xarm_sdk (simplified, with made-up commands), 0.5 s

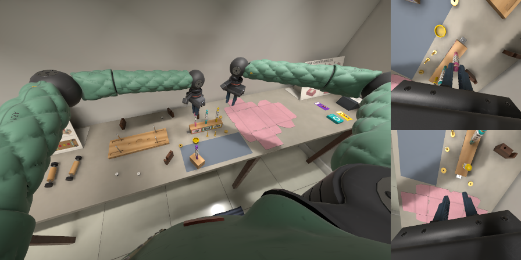R 689 -425 207, 0 0 -100, 87 49 0, 31. L 703 -208 171, 0 0 -100, 92 39 0, 13. Base. Head -17 49. Camera 139 -30 698, 62 -19 -76, -30 -95 0
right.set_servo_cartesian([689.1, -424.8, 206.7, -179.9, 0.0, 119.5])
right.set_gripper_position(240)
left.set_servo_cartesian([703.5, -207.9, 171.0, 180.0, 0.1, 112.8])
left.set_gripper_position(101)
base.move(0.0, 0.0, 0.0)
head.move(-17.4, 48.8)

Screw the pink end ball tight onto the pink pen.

right.set_servo_cartesian([688.8, -424.7, 205.7, -180.0, 0.0, 119.5])
left.set_servo_cartesian([703.0, -208.1, 170.3, 180.0, 0.1, 127.8])
left.set_gripper_position(217)
